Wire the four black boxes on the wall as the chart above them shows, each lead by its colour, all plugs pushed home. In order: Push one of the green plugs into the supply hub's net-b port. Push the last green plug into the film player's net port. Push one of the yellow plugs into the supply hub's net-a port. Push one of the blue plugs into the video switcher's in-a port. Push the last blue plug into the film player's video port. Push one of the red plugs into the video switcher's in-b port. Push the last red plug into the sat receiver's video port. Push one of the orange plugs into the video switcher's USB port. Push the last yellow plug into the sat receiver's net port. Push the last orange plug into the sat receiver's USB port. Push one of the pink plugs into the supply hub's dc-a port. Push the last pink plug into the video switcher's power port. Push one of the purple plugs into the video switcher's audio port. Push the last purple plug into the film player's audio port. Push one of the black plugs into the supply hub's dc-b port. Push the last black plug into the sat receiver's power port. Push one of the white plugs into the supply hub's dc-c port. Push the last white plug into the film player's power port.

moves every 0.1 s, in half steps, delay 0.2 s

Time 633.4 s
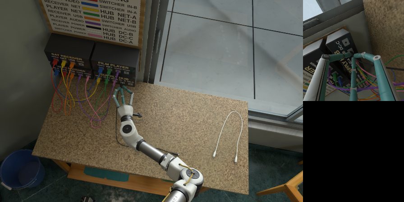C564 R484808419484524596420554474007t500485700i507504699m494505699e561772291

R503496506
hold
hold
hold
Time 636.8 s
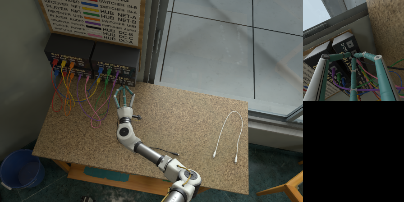C564 R487806417491519598419555482011t500485700i509505699m492506699e560775289

R507464406e547484454
R506464411e543484455
R504472428e535488462
R502480445
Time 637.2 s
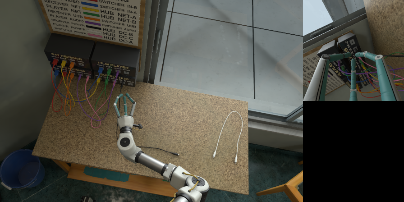C564 R489801402492520598419555482016t500485700i512507700m488507699e568773282

R499486469
R497492486
hold
hold
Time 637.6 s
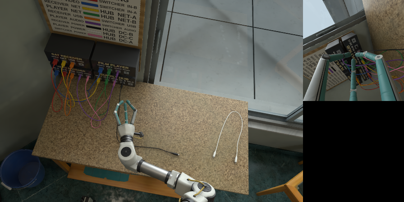C564 R490797392492520598419555482016t500485700i512507700m488507699e573772277

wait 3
R504496493496502499500
R511494488489506498500
R522492479479510497500
R527492473470514494500
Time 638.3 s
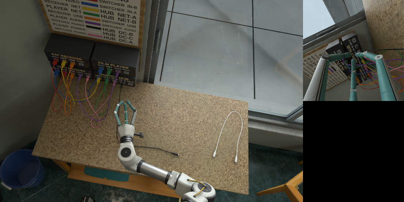C564 R491797391492520598419555482016t500485700i512507700m488507699e573772276

R532492467463518493500
R532492464459520492500
R535490464457520494500
R535492464457520494500
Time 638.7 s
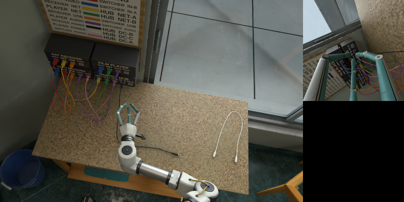C564 R496797387500535594419554480016t500485700i512507700m488507699e575768277

R537492466457520494500
R535492467459520492500e499464534
R535492467459520492500
R535492467456520492500
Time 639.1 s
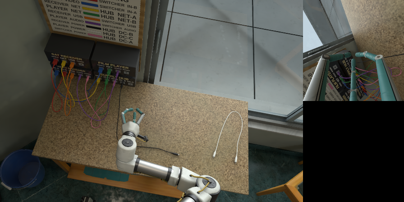C564 R504797381513557581418552476016t500485700i512507700m488507699e575763282

R535494467456520492500
R537492469457520494500
R537494469459520492500
R538494470459520492500e499462528
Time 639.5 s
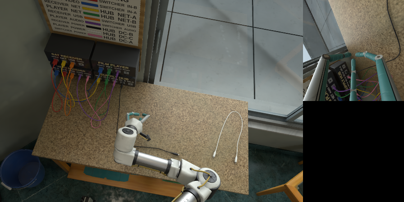C564 R512798374524575562418549472016t500485700i512507700m488507699e573758289

R538498470457520494500e499450531
R538498470460520493500e501442528
R537508469464522492500e500450524
R538520467470524489500e497458521
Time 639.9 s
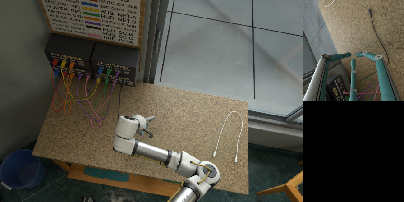C564 R520798367534586538416546470016t500485700i512507700m488507699e572752294

R538542464479530484500e498466517
R539560463489534479500e496470516
R541576461496536475500e492474517
R542582463500536473500e488472522
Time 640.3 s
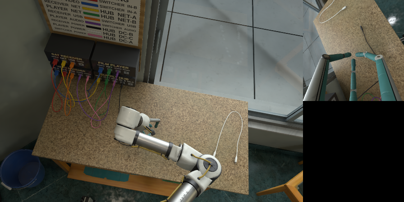C564 R527802361544589516415546474016t500485700i512507700m488507699e571744299

R541586461500536473500e480472528
R542586463502536474500e473476532
R543586461502536474500e469480534
R542586463502534474500e462492536
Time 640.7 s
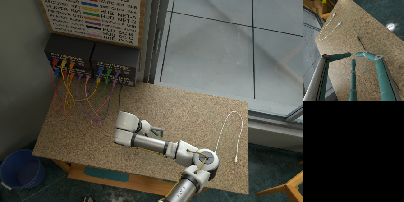C564 R536816353559581503420559492016t500485700i512507700m488507699e568739303

R534582469502530477500e460504532
R527576476502524483500e466520523
R516564485501516490500e478528510
R509548490501508496500
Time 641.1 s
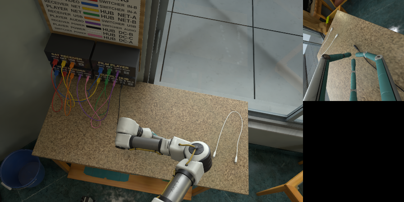C564 R545831346570570490430571508016t500485700i512507700m488507699e562737309

R501526496
R498510496501500499500
R497500497
hold
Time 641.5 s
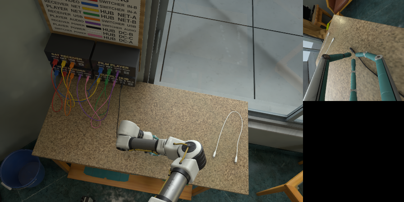C564 R547840344573567485434574514016t500485700i512507700m488507699e558742311

hold
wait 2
R506500500
R515504498500502500500
R528512496500504500500
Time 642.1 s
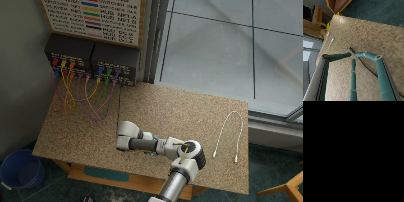C564 R547841344573567486435574514016t500485700i512507700m488507699e558742311

R535516494500504500500
R538520494500504500500
R537520495500504500500
R531522496500504500500
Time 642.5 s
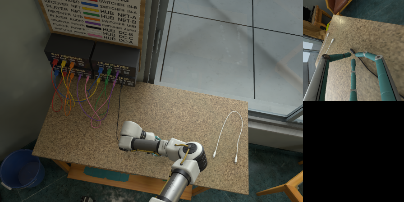C564 R552843344573567484435574515016t500485700i512507700m488507699e560743309

R521522498
R511520497
R506518497
R503514497
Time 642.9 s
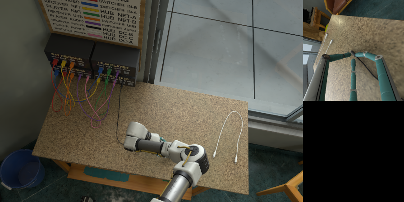C564 R558847343572567482435574516016t500485700i512507700m488507699e561744307

R501510499
hold
Ri501502500m499502500
hold
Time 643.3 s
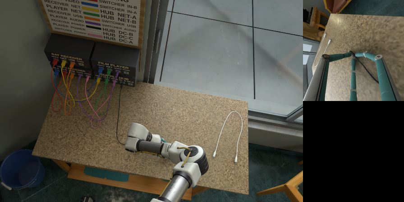C564 R559850343572567482435574516015t500485700i512506699m488506699e561746307

Rm498503501
Ri501504501
Rt500502500i486494497m513494497
Ri483493496m517492496
hold
Ri488498497m513497496
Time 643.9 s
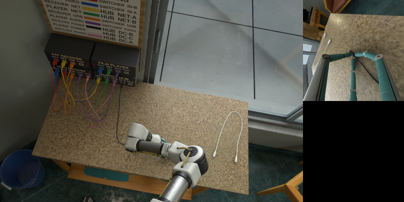C564 R559850343572567483435574516012t500485700i511505699m490505699e561746307

Ri488500497m512500497
Rm512500496
hold
Ri487498496m512498496
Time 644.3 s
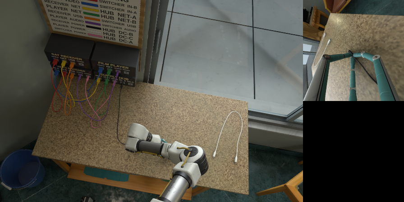C564 R559851343572567482435574516006t500487700i508501699m493501699e561746307

hold
hold
R497494497
R496488499
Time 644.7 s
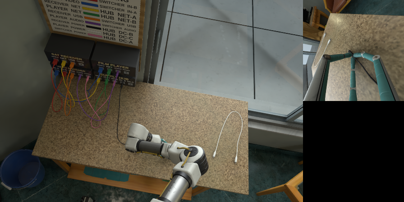C564 R559850343572567482435574516006t500487700i508502699m493502699e561746307

R493476499
R490464502
R487452502e507472504
R486448501
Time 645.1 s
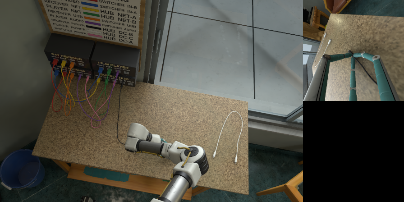C564 R558849343572567483435574516006t500487700i508502699m493502699e561746307

R486452501
R489462501
R494476500
hold
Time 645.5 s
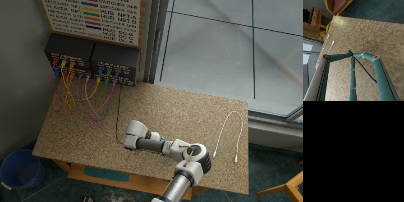C564 R556841344572567483435574516006t500487700i508502699m493502699e563741307

hold
hold
R482488505501496501500
R462478512503488503500
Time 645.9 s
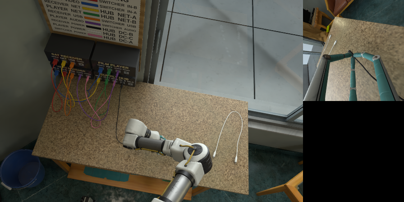C564 R556838344572567483435574516006t500487700i508502699m493502699e563740308

R436462523509480505500
R419450529512472505500
R403442536513466506500e480470522
R397438539515464508500e473468527
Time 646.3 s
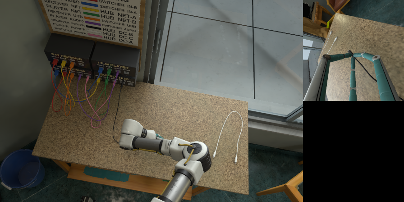C564 R549835347572569490432572513006t500487700i508502699m493502699e562738309

R393436540515464508500e474466525
R393436540516462506500e471468525
R396436540516462506500
R396436540515462508500
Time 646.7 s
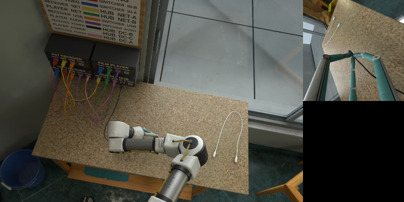C564 R531824355568572512427568504006t500487700i507502699m493502699e558733313

R396436540515462508500
R394436542515462508500
R394438542515462508500e467466521
R396438543515462508500
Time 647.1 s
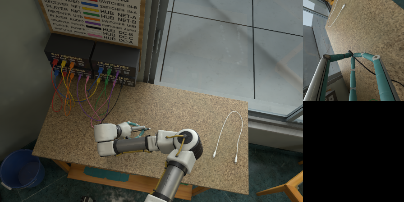C564 R512813364559573534424565492006t500487700i507502699m493502699e552728317

R396444543516462509500
R396446543517462508500
R393452543517460508500
R392456545517460508500e472478513
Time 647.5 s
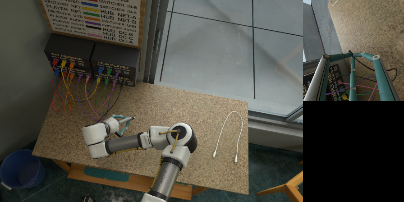C564 R493803373546572552424562480006t500487700i507502699m493502699e545722321

R390460546516460509500e474480511
R392460548516458509500e478484510
R392460548516458509500
R392462548516458509500
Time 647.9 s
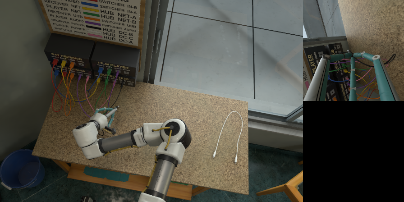C564 R472796382528568568427561468006t500487700i507502699m493502699e539719324

R390462549517458510500e482490508
R392462550519458509500
R392462550517458508500
R396462552516460509500
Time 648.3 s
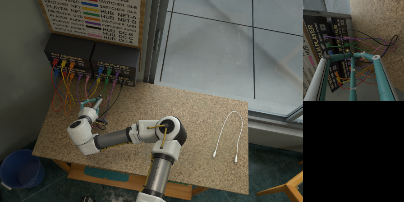C564 R452789392505562579433561457006t500487700i507502699m493502699e534717326

R408466554515464508500
R426472560512468508500
R454480569509478505500e493502502
R478486575507486504500e494504503
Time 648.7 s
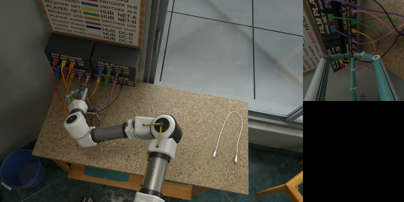C564 R433782401484554583442563448006t500487700i508502699m493502699e530716327

R498492577e494504503
R508496575e494506503
R511496562
R509498546
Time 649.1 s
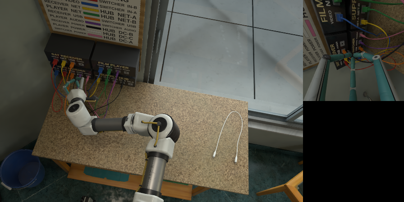C564 R428780415477551583445563446006t500487700i508502699m493502699e528717328

R504498525
hold
hold
hold
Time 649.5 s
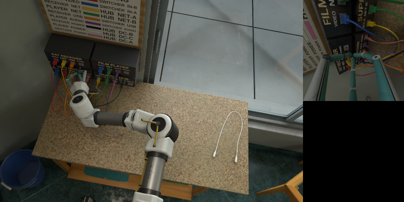C564 R430780423476551583445563446006t500487700i508502699m493502699e527717328

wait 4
R500498500497500500500
R502496504493502502500
R505494507490502502500
R505492510487502502500
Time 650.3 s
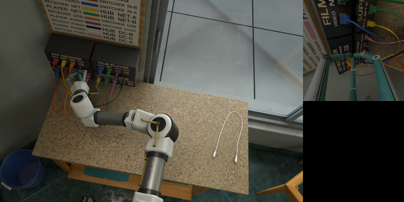C564 R430780423476551583444563445006t500487700i508502699m493502699e527717328

R506492508487502502500
R505492507490502502500
R502494504494502500500
R499496501
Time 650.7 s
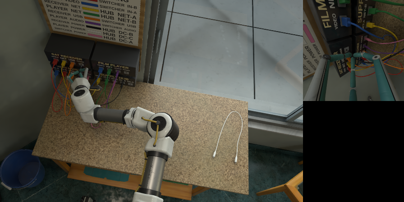C564 R432780424476557579443558442006t500487700i508502699m493502699e527714328

hold
hold
hold
hold
hold
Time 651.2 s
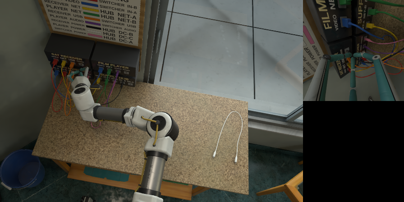C564 R432780425477558578442557441006t500487700i508502699m493502699e527713328

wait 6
R496498499503500500500
R494500500506500500500
R494500503507500498500
R493500505
R493500505504500498500
R493500505
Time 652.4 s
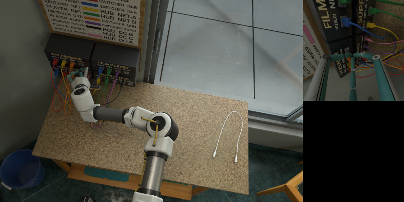C564 R432780425477556580443558442006t500487700i508502699m493502699e526714328

R495500506
R497500506
R499500504
hold
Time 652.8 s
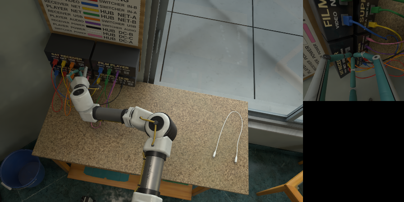C564 R431780427477555580443560443006t500487700i508502699m493502699e525715328

hold
hold
hold
hold
hold
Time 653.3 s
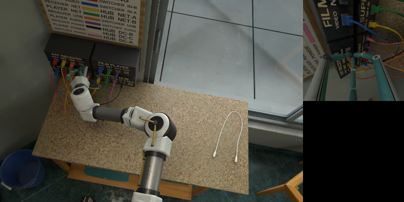C564 R431780427477555580443559443006t500487700i508502699m493502699e525715328

R497498500503502500500
R497498500507506498500
R497500500514510497500
R496502502521514495500
R494504500527518494500
R494504500531520493500
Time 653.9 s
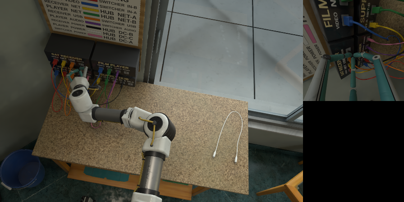C564 R431780428480552583442562447006t500487700i508502699m493502699e524717329

R496502502531522493500e449542508
R494502503531520493500
R496500504529518494500
R499502504524514495500
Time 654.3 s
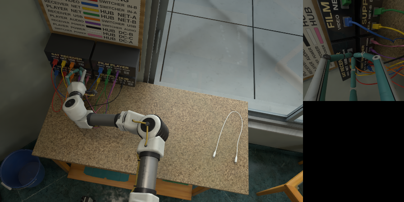C564 R431780428491539592439571464006t500487700i508503699m493503699e518724330

R500500506515510498500
R500498506
R500498506504504498500
hold
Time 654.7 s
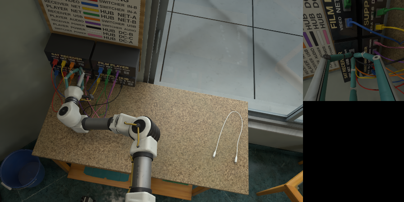C564 R431780428500526597439576480006t500487700i508503699m493503699e511729330

hold
hold
R505498507
hold
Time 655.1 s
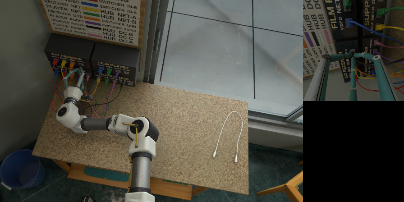C564 R431780428501524597439577481006t500487700i508503699m493503699e510730330

R506496511
R506496514
R509494517
R511496521
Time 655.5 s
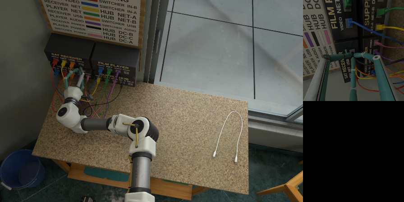C564 R431780428501524597439577481007t500487700i508504699m493503699e510730330

R511496521
R511498521503502500500
hold
hold
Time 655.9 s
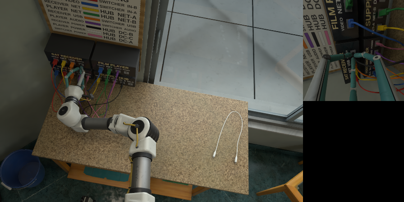C564 R432779430501524597439577481007t500487700i508504699m492504699e511730330

R508496512
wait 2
R505496510i494498498m507497498
R505496507i500499500m500499500
R504496504t500499500i501500500m499500500
R503496497t500498500i501501500m498500500
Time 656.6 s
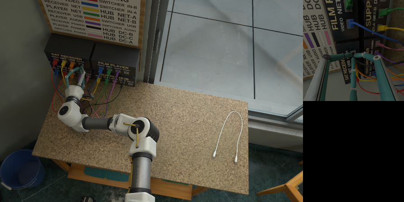C564 R432779430501524597439577482008t500487700i508504699m492504699e511730330

R501494484t500497500i502501500m498500500e503490500
R500488470i502501500m499500500
R496480451t500501500i502501500m499501500
R497472435t500501500i503502500m497502500
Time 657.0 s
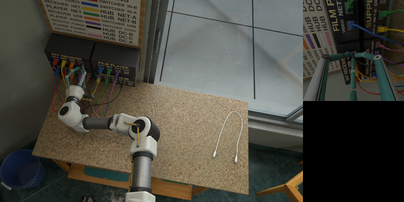C564 R433779429502523597439577483012t500484700i510505699m490505699e511730330

R499464421m498502500
R502458412e525476499
R500458408e520474499
R499458412
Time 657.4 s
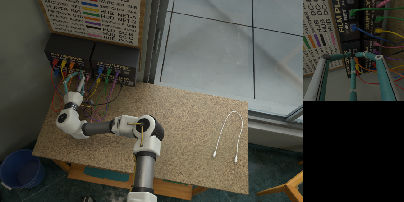C564 R433774418501523597439577482016t500485700i513507699m487507699e515727330

R498466428
R497474446
R499486469
R497492486
